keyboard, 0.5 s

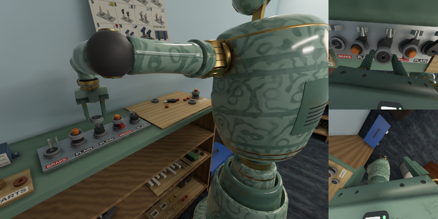R 532 193 1095, 0 100 0, 99 0 11, 110. L -276 273 561, 0 100 -2, 84 1 54, 49. Base. Camera 371, -1 40 92, 100 2 0

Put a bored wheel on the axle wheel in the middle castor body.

L> d1 f18 w1 i1 x10
